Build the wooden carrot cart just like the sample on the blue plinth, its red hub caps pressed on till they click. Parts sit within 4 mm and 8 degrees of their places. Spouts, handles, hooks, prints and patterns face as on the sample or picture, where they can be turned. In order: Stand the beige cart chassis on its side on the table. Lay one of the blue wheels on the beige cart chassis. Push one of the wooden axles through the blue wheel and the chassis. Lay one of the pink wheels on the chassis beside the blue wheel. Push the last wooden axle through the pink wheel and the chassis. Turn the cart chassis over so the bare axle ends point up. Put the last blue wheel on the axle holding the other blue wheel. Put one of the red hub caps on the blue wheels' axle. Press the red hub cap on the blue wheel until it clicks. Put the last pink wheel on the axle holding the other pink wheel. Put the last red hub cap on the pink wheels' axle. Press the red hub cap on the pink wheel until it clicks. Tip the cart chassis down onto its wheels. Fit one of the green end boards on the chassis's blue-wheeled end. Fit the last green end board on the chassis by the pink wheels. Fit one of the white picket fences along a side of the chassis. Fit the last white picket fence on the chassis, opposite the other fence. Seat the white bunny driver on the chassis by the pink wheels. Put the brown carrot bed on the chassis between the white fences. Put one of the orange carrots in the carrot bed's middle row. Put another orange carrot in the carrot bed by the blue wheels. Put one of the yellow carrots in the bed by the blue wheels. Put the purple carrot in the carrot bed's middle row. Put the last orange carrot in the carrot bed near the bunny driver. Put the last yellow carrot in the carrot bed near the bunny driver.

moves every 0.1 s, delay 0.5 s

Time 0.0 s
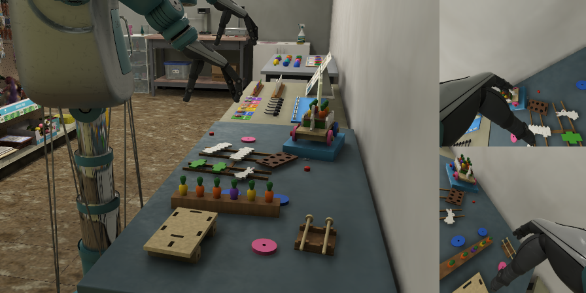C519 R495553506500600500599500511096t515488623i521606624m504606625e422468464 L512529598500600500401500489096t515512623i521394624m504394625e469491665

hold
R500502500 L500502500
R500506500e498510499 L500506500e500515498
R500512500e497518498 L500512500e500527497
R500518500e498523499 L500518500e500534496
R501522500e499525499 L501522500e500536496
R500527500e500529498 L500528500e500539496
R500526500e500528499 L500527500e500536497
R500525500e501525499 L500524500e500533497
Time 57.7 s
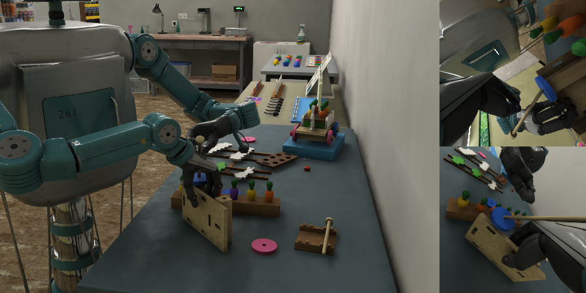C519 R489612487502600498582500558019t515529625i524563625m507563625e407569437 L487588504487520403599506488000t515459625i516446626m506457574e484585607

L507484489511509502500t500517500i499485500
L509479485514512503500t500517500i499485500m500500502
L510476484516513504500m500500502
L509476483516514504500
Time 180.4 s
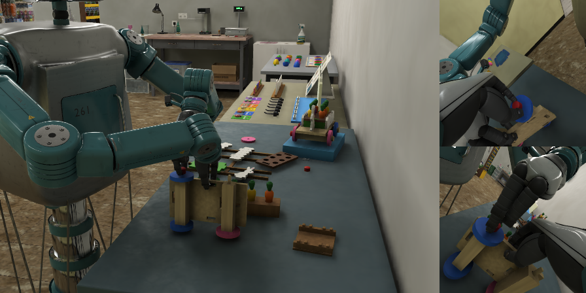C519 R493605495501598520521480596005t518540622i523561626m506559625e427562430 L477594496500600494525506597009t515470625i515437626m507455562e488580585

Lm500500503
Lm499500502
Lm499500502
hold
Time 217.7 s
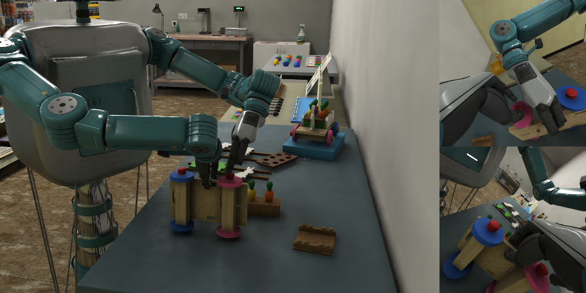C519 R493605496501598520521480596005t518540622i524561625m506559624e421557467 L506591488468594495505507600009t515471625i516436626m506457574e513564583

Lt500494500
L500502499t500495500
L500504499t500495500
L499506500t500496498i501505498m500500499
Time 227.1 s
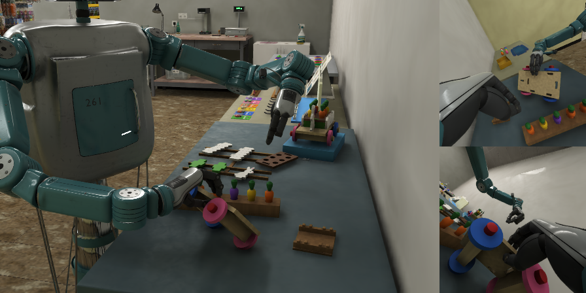C519 R494607478561564546549423542016t516533623i523564626m506562625e388586464 L533584518468594495505506600000t515461623i517449625m506456568e518559604

R490512493t500501500i500501500m500502500
R492511495t500499500
R494510496t500498500i500502500m500504500
R495509497t500496500i500503500m500504500
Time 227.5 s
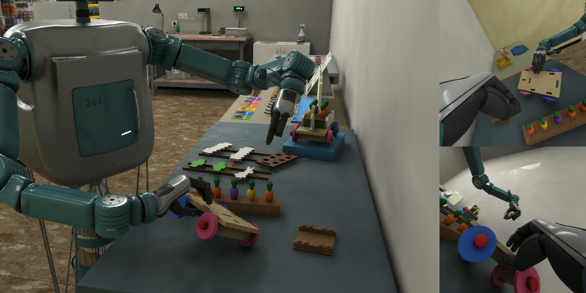C519 R489610475563564544553423537017t516531624i523564626m506562625e382588464 L533584518468594495505506600000t515461623i517449625m506456568e518559604

R496508497t500497500
R497508498t500498500
R498508499t500499500i500502500m500503500
R498508499t500497500i500504500m500504501
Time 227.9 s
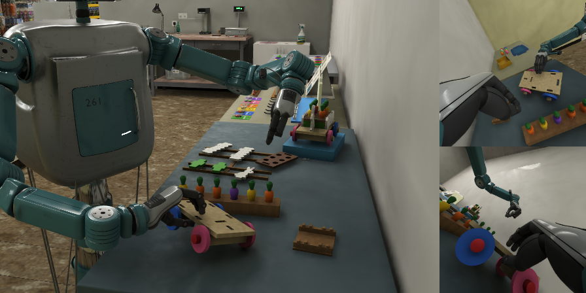C519 R485615472563564544553423536021t515529624i523565626m506564625e380589464 L533584518468594495505506600000t515461623i517449625m506456568e518559604

R498508499t500499499i500503499m500503500
R498509499t500497499i500504500m500504500
R497509498t500498500
R493506495t500499500
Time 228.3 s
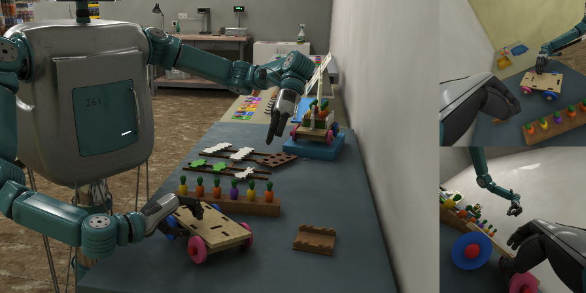C519 R483619471563564544552423537031t515522625i523568626m506568625e380590466 L533584518468595495505506600000t515461623i517449625m506456568e518559604

R488502492
R485500490
R486497490
R488487492
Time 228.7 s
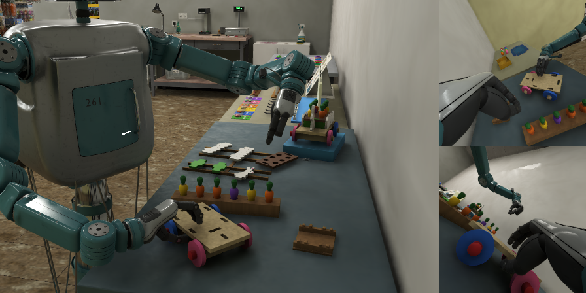C519 R483623470563564544552423537039t515519624i523573626m506573625e381590467 L533584518468595495505506600000t515461623i517449625m506456568e518559604

R490477494e482492489
R493479496
R497487497
R499494499
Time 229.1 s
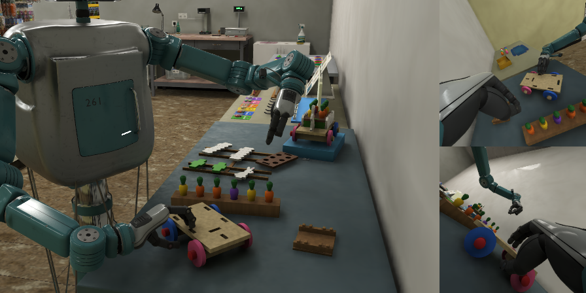C519 R478623467563564544553423537039t515519624i523573626m506574625e378590466 L533584518468595495505506600000t515461623i517449625m506456568e518559604

hold
hold
hold
hold
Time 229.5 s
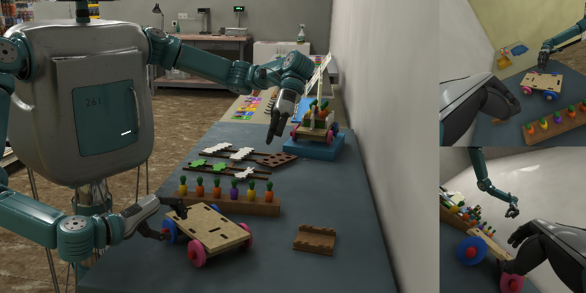C519 R474616465563564543553423537039t515519624i523573626m506574625e372588462 L533583518468595495505506600000t515461623i517449625m506456568e518558604

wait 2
L496505510500501499500t500502501i500498501m500500501
L490511521500502497500t500520504i498478504m500500503
L485517534500503496500t500538502i498461502m500500505
L482521541500504495500t500542499i499462499m500500505
L480523545500505494500i500471496m500500502
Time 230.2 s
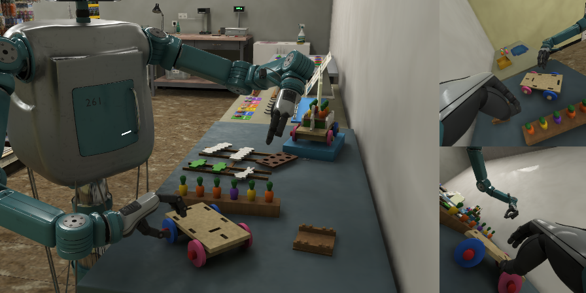C519 R474615464563564544553423537039t515519624i523573626m506574625e371588462 L533584518468594495505506600000t515461623i517449625m506456568e518559604

L479523545500505494500m500500502
L479523545500504495500t500504499m500500501
L480523545500504495500
L480524545500505495500
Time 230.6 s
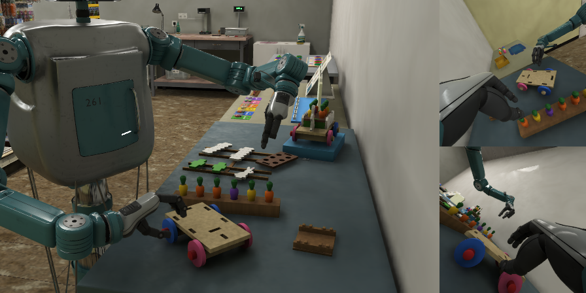C519 R474615464563564544553423537039t515519624i523573626m506574625e371588462 L529588526471596496508506600022t515480627i516428629m506456571e517561614

L480523545500505495500t501499500i500497499
L480523545501505495500
L480523545501504494500
L479524545500504495500
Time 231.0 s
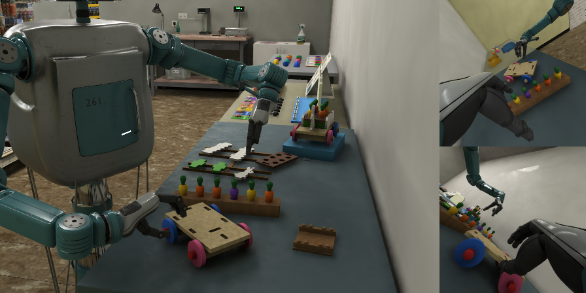C519 R474615464563564544553423537039t515519624i523573626m506574625e371588462 L521598545480598498514505599063t515507624i516403626m506456574e510559636

L479523545500505495500e491450510
L480523545500505494500e490463507
L482522543500504494500
L487517533500503496500
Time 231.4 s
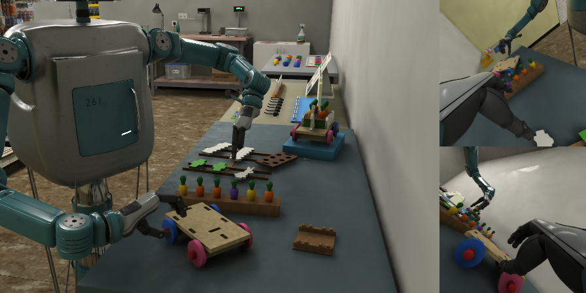C519 R474615464563564544553423537039t515519624i523573626m506574625e371588462 L511609567489599499522503597061t515506625i516403626m506456574e502539656

L492510520501502498500
L496505509
L499501503500501499500
hold
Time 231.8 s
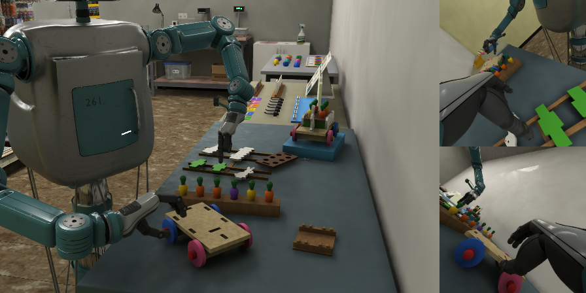C519 R474615464563564544553423536039t515519624i523573626m506574625e371588462 L502619586497600500529501596061t515506624i516404626m506456574e498522659

hold
hold
hold
hold
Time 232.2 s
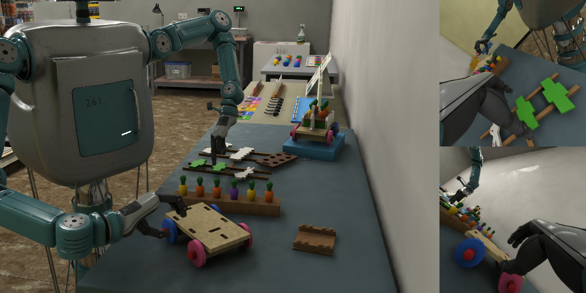C519 R474615464563564544553423537039t515519624i523573626m506574625e371588462 L499622593500600500530500595061t515506624i516404626m506456574e497521660

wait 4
L500507500
L500515500
L500519500
L500518500
L500513500
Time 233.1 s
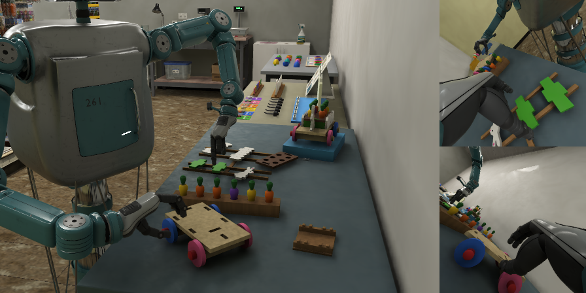C519 R474615464563564544553423537039t515519624i523573626m506574625e371588462 L499622593501600500531500595061t515506624i516404626m506456574e496521660

L499507500
L500503501
hold
L500500500
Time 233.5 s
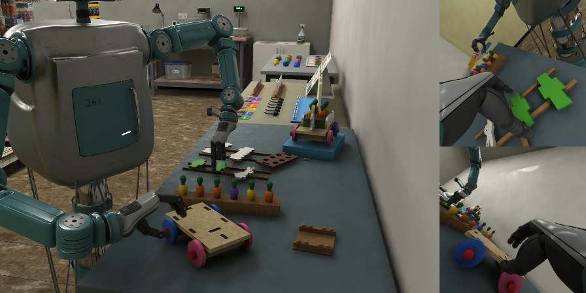C519 R474615464563564544553423537039t515519624i523573626m506574625e371588462 L499628593500600500531500595061t515506624i516404626m506456574e498525660

Lt500497500i500497499
Lt500495500i500499499
hold
Lt500496500
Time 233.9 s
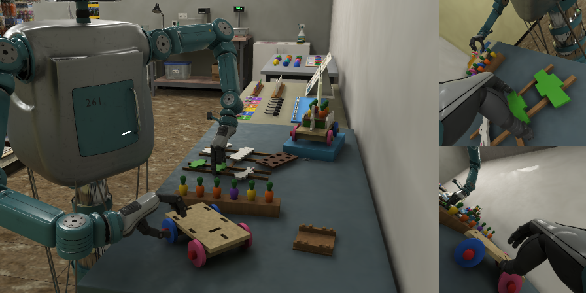C519 R474615464563564544553423537039t515519624i523573626m506574625e371588462 L499631593501600500531500595061t515506624i516404626m506456574e498528659

Lt500495500
Lt500498501i500495499
Lt500494501i499500500m500500498
Lt500490501i500507501m500500497
Lt500489500m500500497
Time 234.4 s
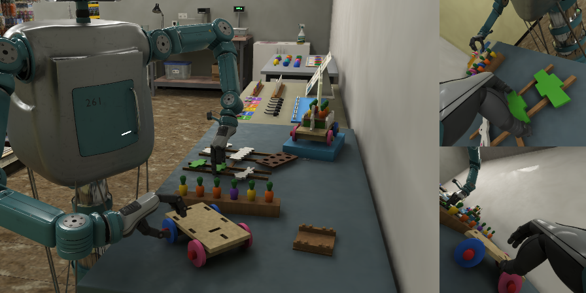C519 R474615464563564544553423537039t515519624i523573626m506574625e371588462 L499631593501600500531500595056t516502624i516406627m506456574e498528659

Lm500500497
Lt500490500i500507501m500500497
Li500509501m500500497
Lm500500497
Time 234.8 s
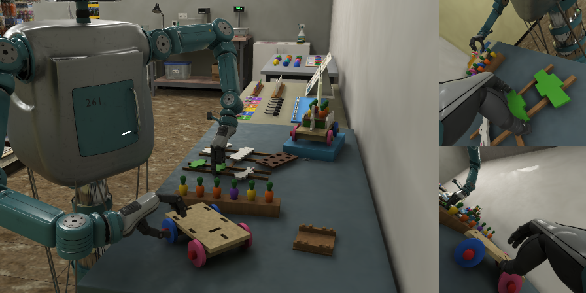C519 R474615464563564544553423537039t515519624i523573626m506574625e371588462 L499631593501600500531500595052t516497625i515405627m506456572e498528659

Lm500500497
Lt500488500i500511501m500500497
L500499500m500500497
Lt501487500i501512501
